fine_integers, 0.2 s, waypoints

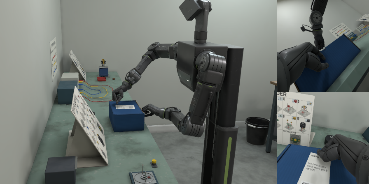R 452 -242 132, 11 52 -85, 98 -22 -1, 0, tips 24 38 99, 15 37 103, 5 37 57, -8 35 51, -18 34 46. L 297 -211 68, 70 -41 -58, -49 31 -81, 5, tips 13 -26 104, 13 -51 105, 6 -37 62, -8 -34 56, -18 -33 50. Base. Camera 632 1400 655, -18 -95 -26, -98 18 2
45217,-24201,13228,-21275,-16969,-6096,0,2371,3812,9903,1492,3702,10344,542,3715,5660,-837,3486,5054,-1769,3400,4554,29654,-21108,6802,-12010,21322,-10869,524,1272,-2627,10421,1296,-5140,10516,560,-3682,6189,-822,-3357,5560,-1811,-3252,5009,0,0,0

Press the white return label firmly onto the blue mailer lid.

45102,-24227,11844,-21268,-16961,-6100,0,1793,3232,10135,995,4293,10441,544,3744,5618,-847,3495,5068,-1814,3465,4509,29714,-21137,6787,-12012,21327,-10862,754,1238,-2572,10501,1208,-5562,10596,556,-3679,6150,-825,-3349,5561,-1771,-3252,4967,-8,-17,-6
